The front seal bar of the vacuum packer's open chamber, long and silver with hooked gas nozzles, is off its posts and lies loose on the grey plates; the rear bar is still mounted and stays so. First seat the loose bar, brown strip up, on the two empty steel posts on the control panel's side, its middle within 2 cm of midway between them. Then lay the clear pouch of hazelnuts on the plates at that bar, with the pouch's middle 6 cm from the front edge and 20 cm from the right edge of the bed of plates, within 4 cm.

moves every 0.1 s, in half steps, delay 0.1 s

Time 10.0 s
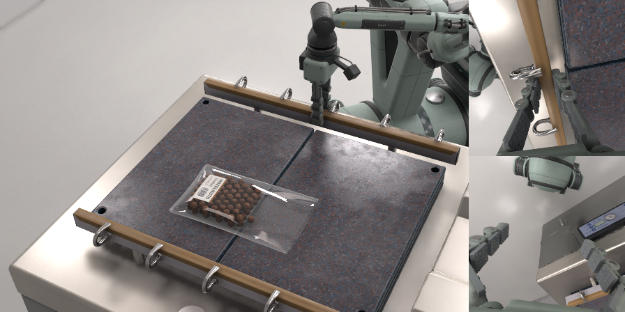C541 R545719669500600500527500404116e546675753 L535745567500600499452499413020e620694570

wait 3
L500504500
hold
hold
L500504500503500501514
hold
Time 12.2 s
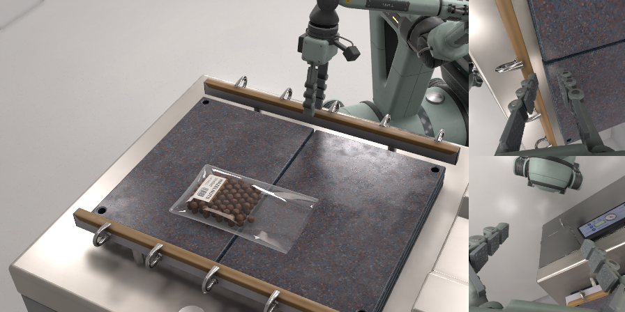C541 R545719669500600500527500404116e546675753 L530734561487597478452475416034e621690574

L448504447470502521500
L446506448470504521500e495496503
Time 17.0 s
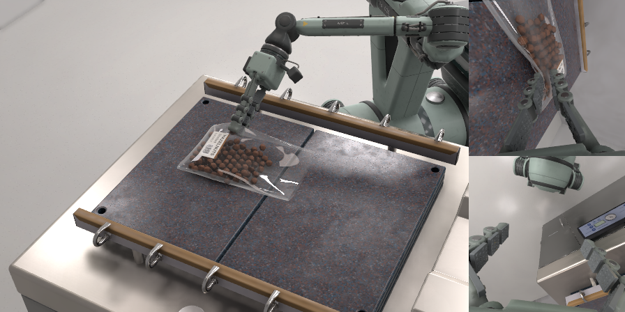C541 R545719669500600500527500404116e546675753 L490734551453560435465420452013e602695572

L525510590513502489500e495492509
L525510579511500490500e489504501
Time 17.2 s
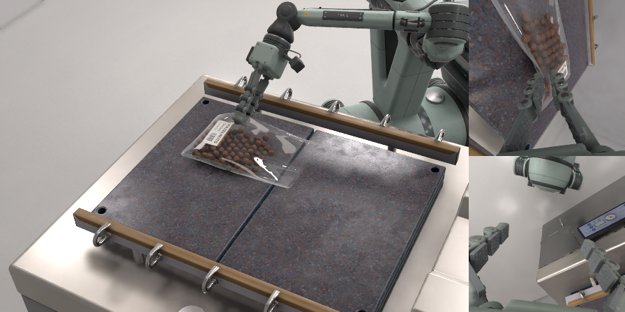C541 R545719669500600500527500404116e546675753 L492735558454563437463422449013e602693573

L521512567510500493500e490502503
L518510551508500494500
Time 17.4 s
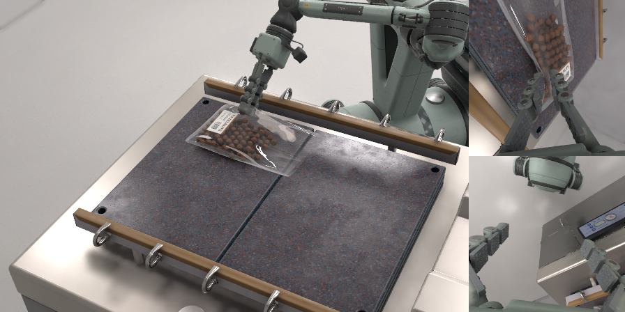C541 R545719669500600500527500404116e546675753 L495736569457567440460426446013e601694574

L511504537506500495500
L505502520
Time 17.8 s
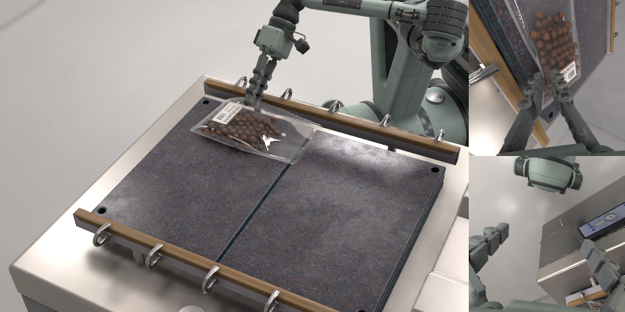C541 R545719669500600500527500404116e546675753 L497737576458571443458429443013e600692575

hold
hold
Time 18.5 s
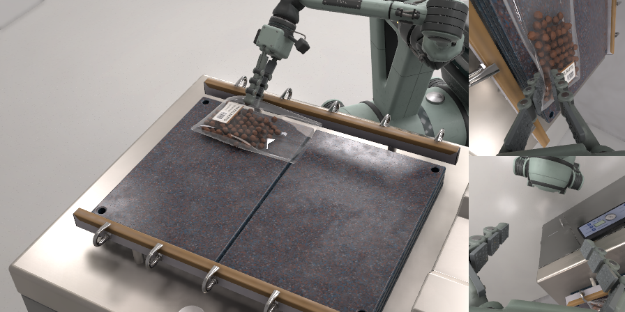C541 R545719669500600500527500404116e546675753 L497737576458571443458429443013e600692575

hold
hold
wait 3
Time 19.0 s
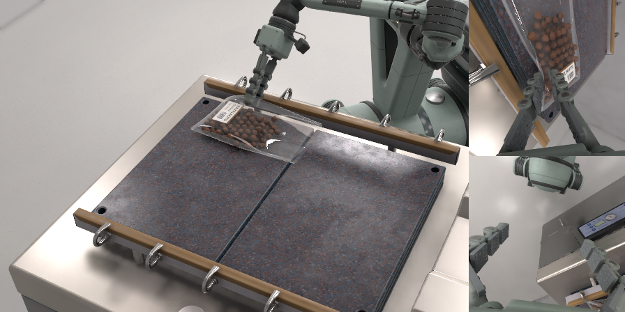C541 R545719669500600500527500404116e546675753 L497737576458571443458429443014e600692575

hold
hold
hold
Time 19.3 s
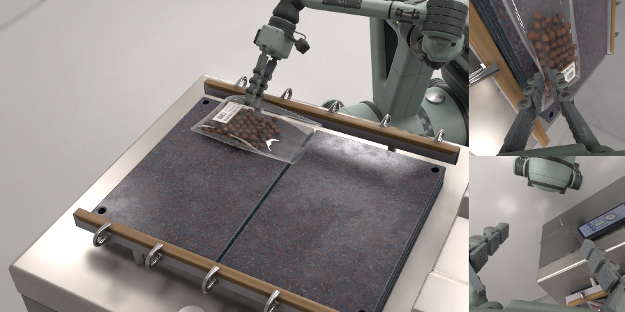C541 R545719669500600500527500404116e546675753 L497737576458571443458429443014e600692575

hold
hold
hold
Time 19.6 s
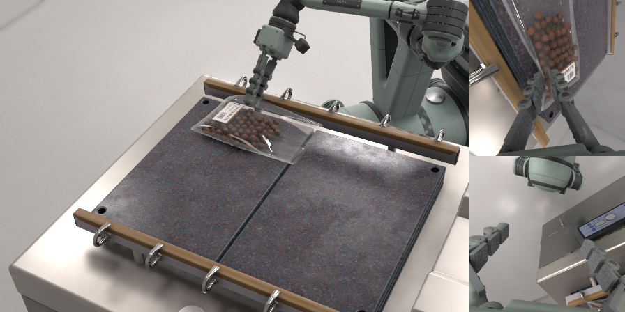C541 R545719669500600500527500404116e546675753 L497737576458571443458429443014e600692575

hold
hold
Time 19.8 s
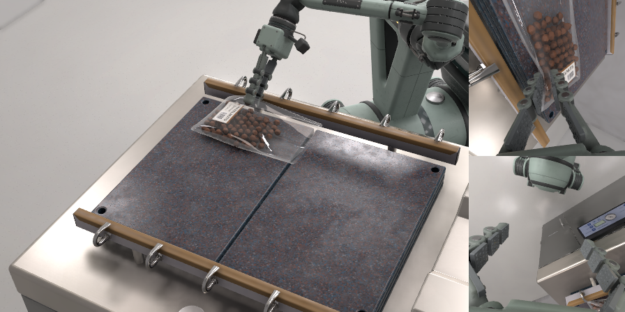C541 R545719669500600500527500404116e546675753 L497737576458571443458429443014e600692575

hold
hold
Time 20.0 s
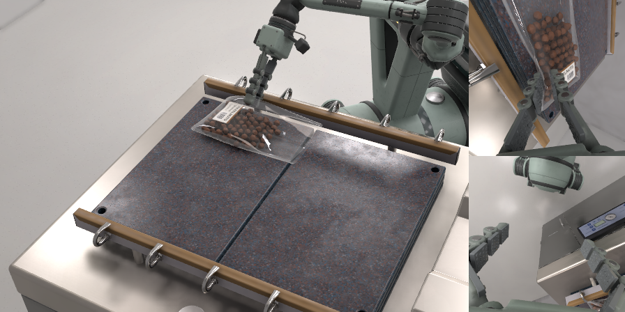C541 R545719669500600500527500404116e546675753 L497737576458571443458429443013e600692575

hold
hold
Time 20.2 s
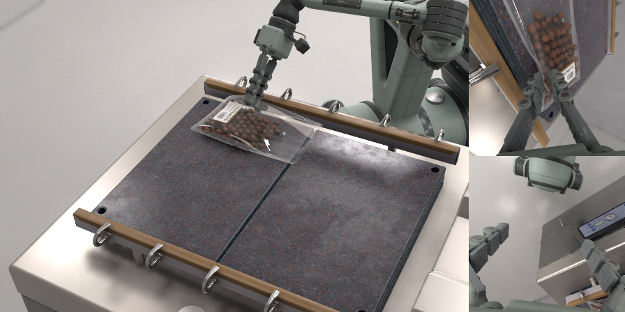C541 R545719669500600500527500404116e546675753 L497737576458571443458429443013e600692575

hold
hold
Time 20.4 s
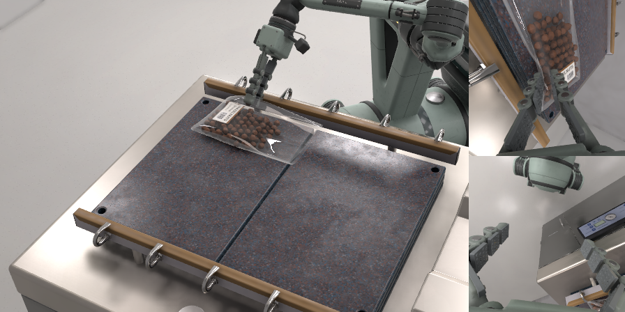C541 R545719669500600500527500404116e546675753 L497737576458571443458429443013e600692575

hold
hold
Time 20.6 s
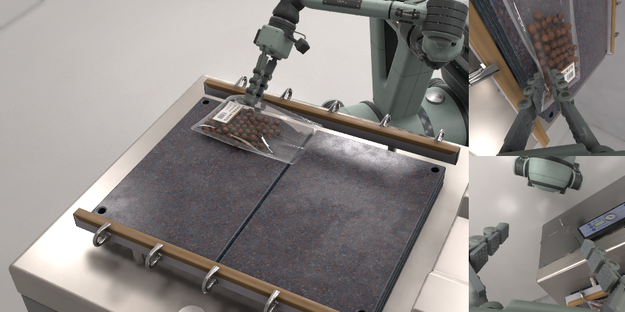C541 R545719669500600500527500404116e546675753 L497737576458571443458429443014e600692575

hold
hold
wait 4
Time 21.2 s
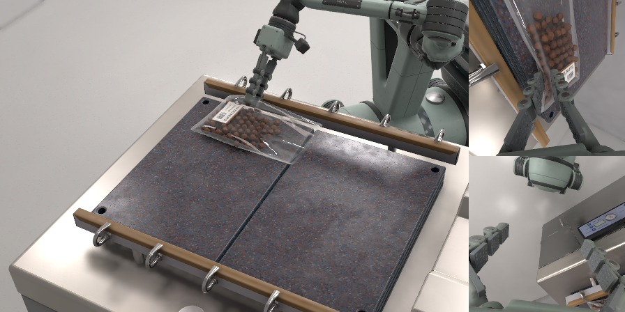C541 R545719669500600500527500404116e546675753 L497737576458571443458429443014e600692575

hold
hold
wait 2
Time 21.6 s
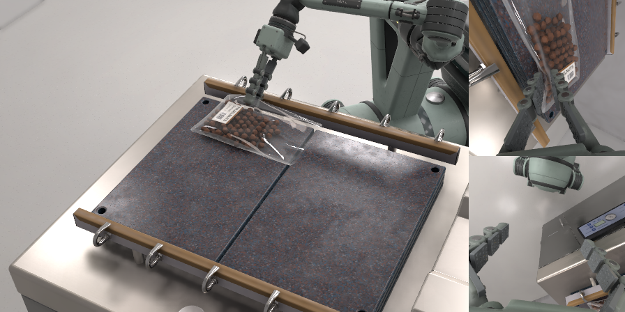C541 R545719669500600500527500404116e546675753 L497737576458571443458429443014e600692575

hold
hold
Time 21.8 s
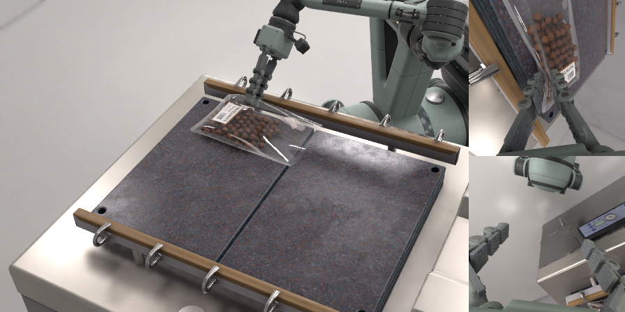C541 R545719669500600500527500404116e546675753 L497737576458571443458429443014e600692575

hold
hold
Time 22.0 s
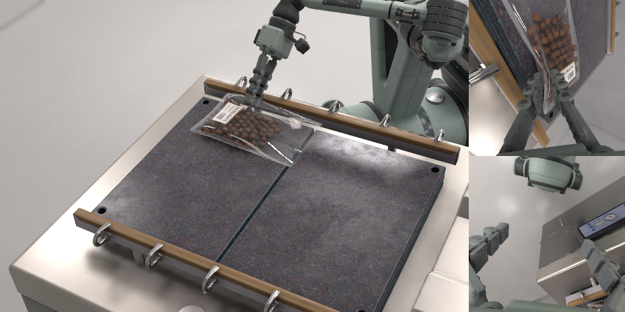C541 R545719669500600500527500404116e546675753 L497737576458571443458429443014e600692575

hold
hold
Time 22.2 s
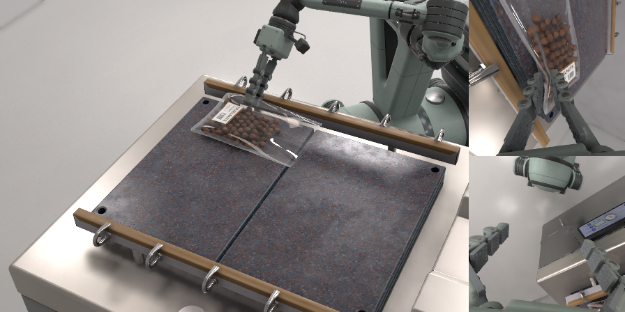C541 R545719669500600500527500404116e546675753 L497737576458571443458429443014e600692575

hold
hold
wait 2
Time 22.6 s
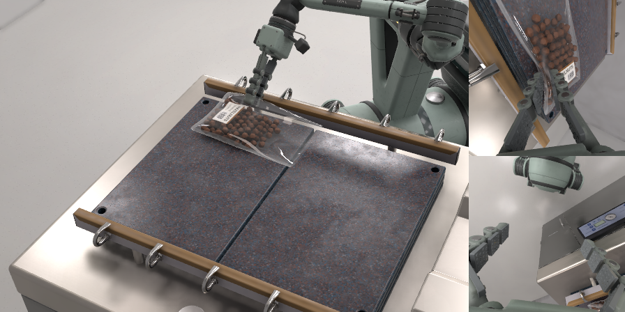C541 R545719669500600500527500404116e546675753 L497737576458571443458429443014e600692575

hold
hold
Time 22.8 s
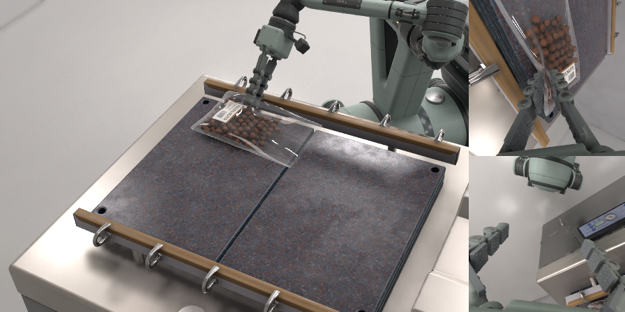C541 R545719669500600500527500404116e546675753 L497737576458571443458429443013e600692575

hold
hold
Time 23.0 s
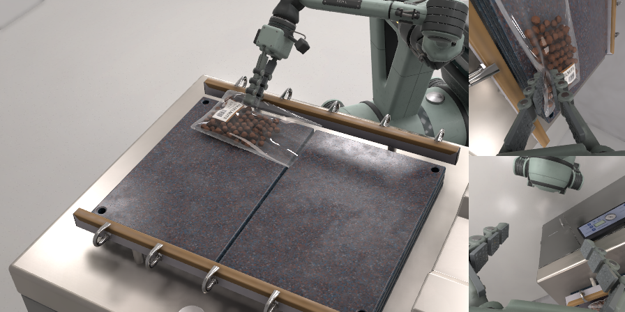C541 R545719669500600500527500404116e546675753 L497737576458571443458429443013e600692575

hold
hold
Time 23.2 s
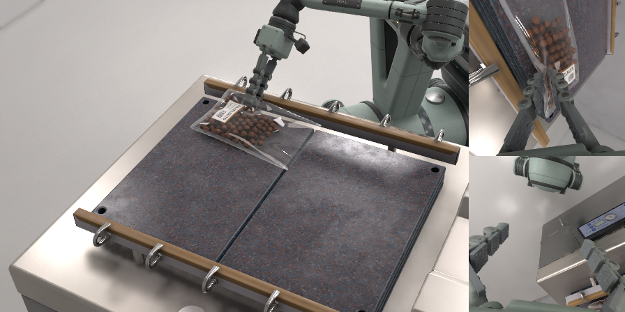C541 R545719669500600500527500404116e546675753 L497737576458570443458429443014e600692575

hold
hold
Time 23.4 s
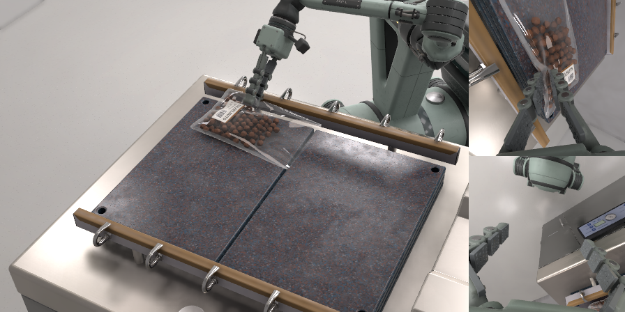C541 R545719669500600500527500404116e546675753 L497737576458570443458429443013e600692575

hold
hold
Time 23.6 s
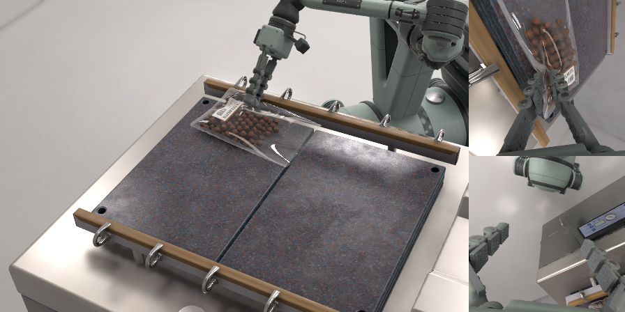C541 R545719669500600500527500404116e546675753 L497737576458571443458429443013e600692575

hold
hold
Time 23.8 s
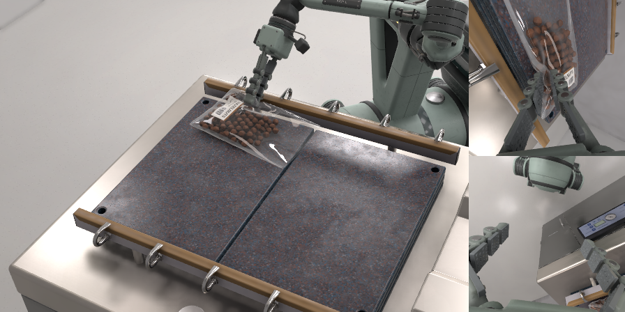C541 R545719669500600500527500404116e546675753 L497737576458571443458429443013e600692575

hold
hold
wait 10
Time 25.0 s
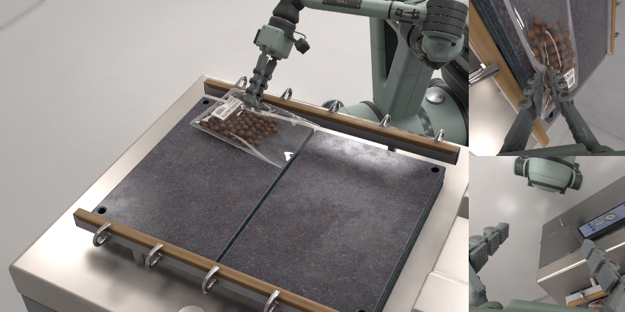C541 R545719669500600500527500404116e546675753 L497737576458571443458429443013e600692575

hold
hold
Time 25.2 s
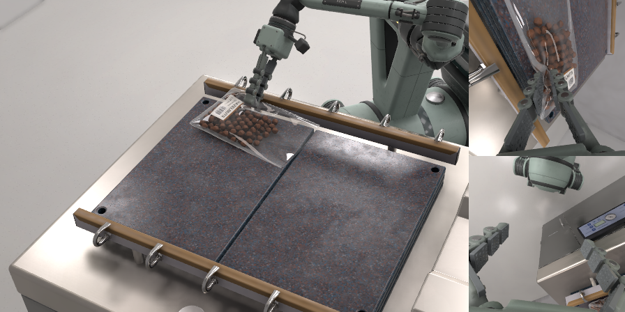C541 R545719669500600500527500404116e546675753 L497737576458571443458429443013e600692575

hold
hold
hold
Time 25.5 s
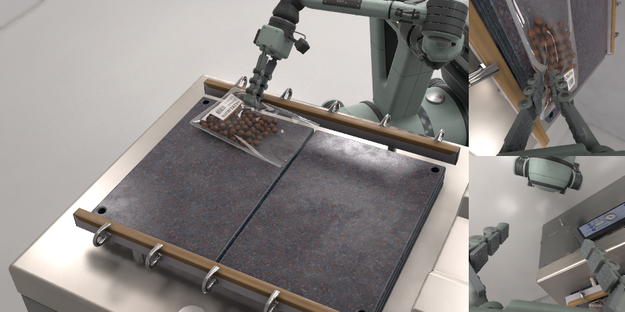C541 R545719669500600500527500404116e546675753 L497737576458571443458429443013e600692575

hold
hold
hold
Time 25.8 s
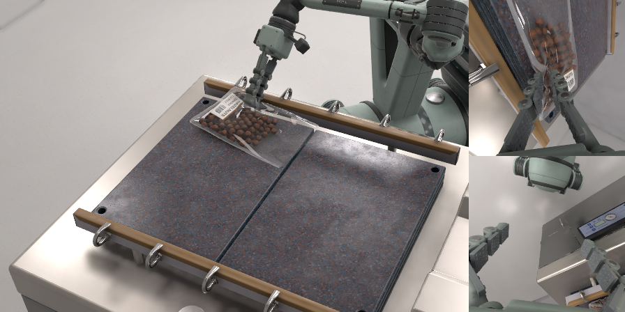C541 R545719669500600500527500404116e546675753 L497737576458571443458429443013e600692575

hold
hold
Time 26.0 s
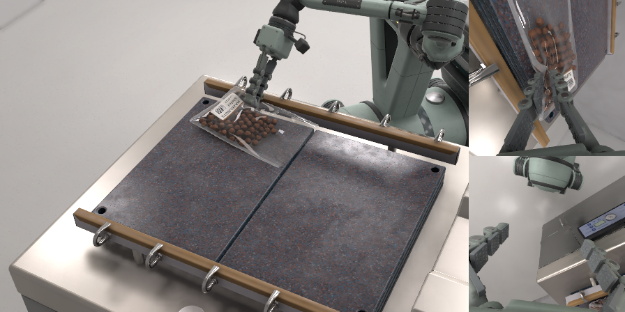C541 R545719669500600500527500404116e546675753 L497737576458571443458429443012e600692575

hold
L501498502500500500524
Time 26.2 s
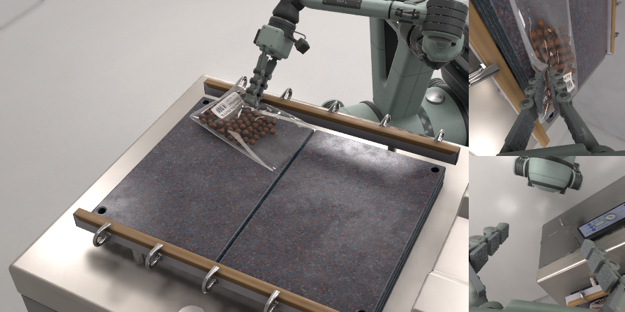C541 R545719669500600500527500404116e546675753 L497737576458571443458429443010e600692575

L502496504
L502496504
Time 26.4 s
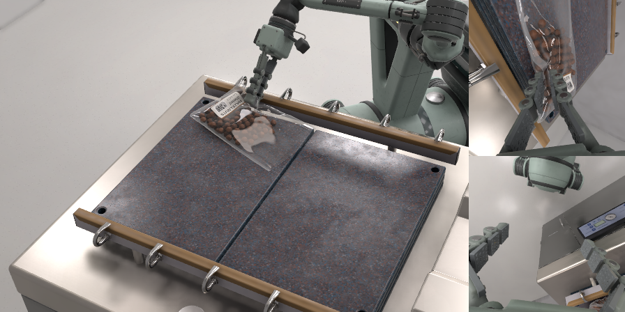C541 R545719669500600500527500404116e546675753 L497737576459571443458429443011e600692575

L504494505
L507488510
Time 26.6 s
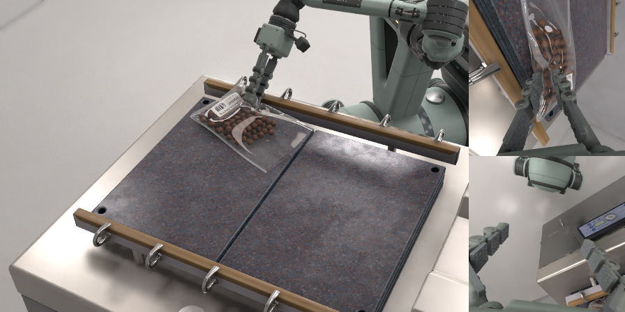C541 R545719669500600500527500404116e546675753 L498736576459571443458429443023e600692575

L511480515
L514466520
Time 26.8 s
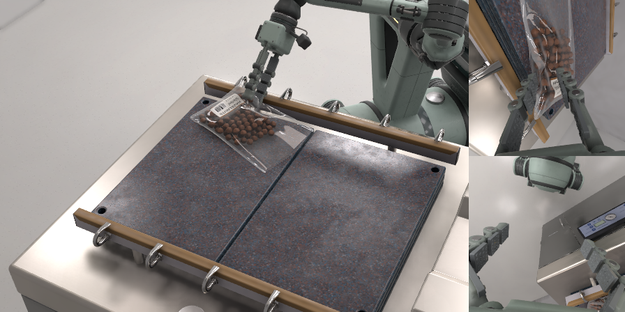C541 R545719669500600500527500404116e546675753 L499735578459571443458429443034e601692576

L517452523500500500526e506492504
L517442523e507492505
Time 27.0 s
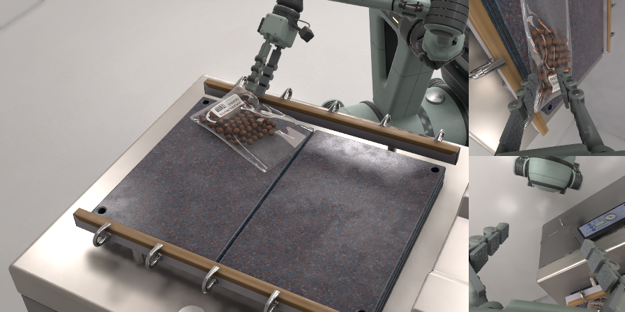C541 R545719669500600500527500404116e546675753 L501729581458571443458429443039e602690577

L516438519e508486512
L513442518
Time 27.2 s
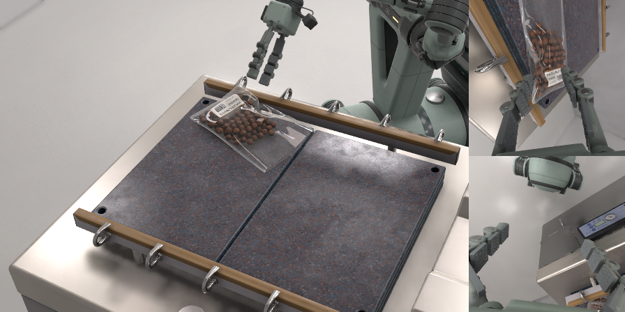C541 R545719669500600500527500404116e546675753 L502724582458571443458429443057e602689577

L510454515500500500500
L504476509
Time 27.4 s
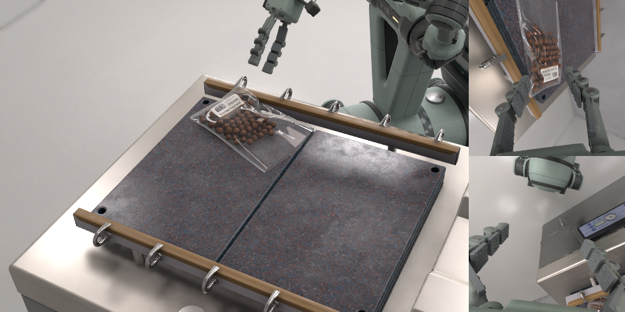C541 R545719669500600500527500404116e546675753 L504718585458571443458429443060e603687579

hold
L499500498
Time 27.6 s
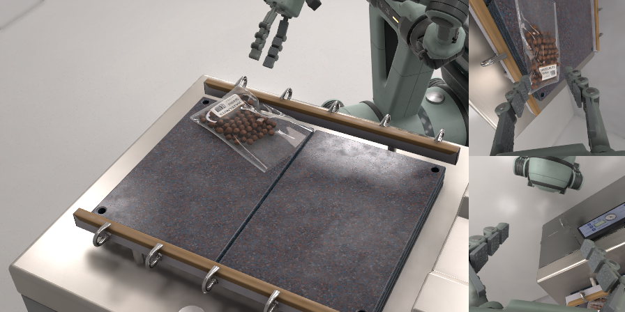C541 R545719669500600500527500404116e546675753 L504716585458571443458429443060e604686580

hold
hold
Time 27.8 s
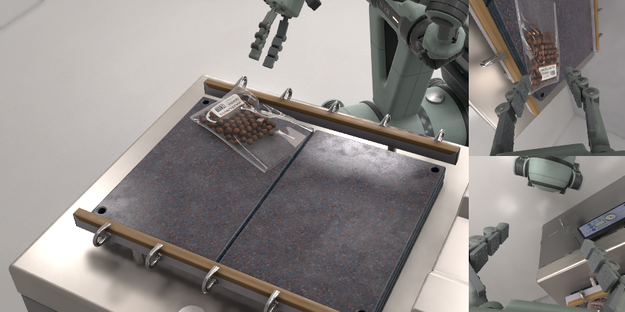C541 R545719669500600500527500404116e546675753 L504716585458571443458429443060e604686580

hold
hold
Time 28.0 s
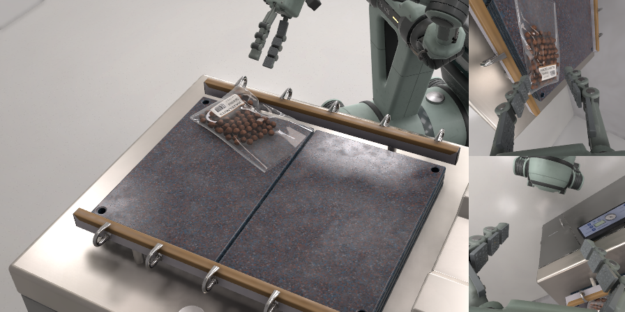C541 R545719669500600500527500404116e546675753 L504716585458571443458429443060e604686580

hold
hold
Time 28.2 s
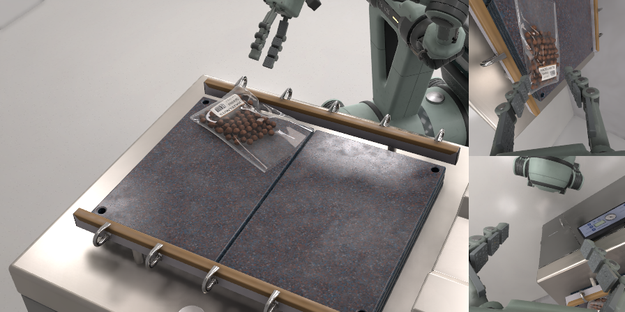C541 R545719669500600500527500404116e546675753 L504716585458571443458429443060e604686580

hold
hold
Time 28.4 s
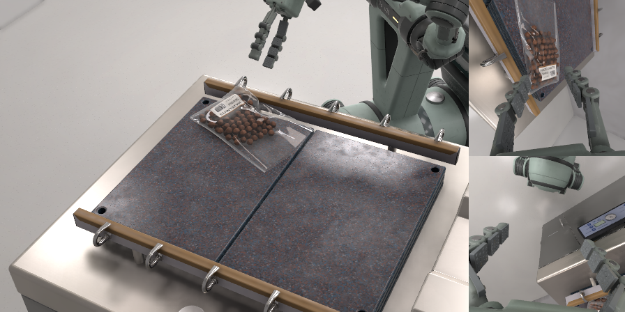C541 R545719669500600500527500404116e546675753 L504716585458571443458429443060e604686580

done
